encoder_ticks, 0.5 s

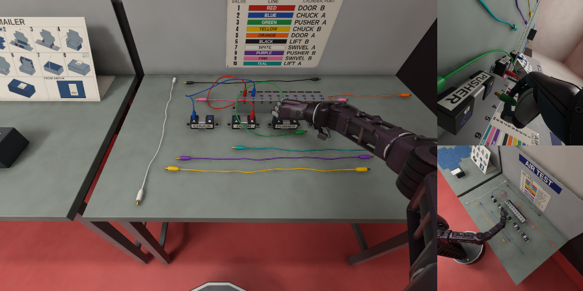R joints 72 44 -93 55 -5 35 4, 685 -211 76, 91 16 -38, -17 99 0, 4, tips 15 27 90, 15 48 92, 6 38 53, -8 36 47, -18 35 43. Torso joints 677. Base. Head 0 50. Camera 129 -3 534, 64 0 -77, 0 -100 0
2862,2544,993,2673,1996,2445,2089,4,15,27,90,15,48,92,6,38,53,-8,36,47,-18,35,43,677,0,0,2048,2048,2616

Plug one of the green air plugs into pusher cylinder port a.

2863,2541,985,2672,1987,2437,2088,0,16,33,88,17,42,89,6,37,53,-9,36,47,-18,35,43,677,0,0,2048,2049,2617
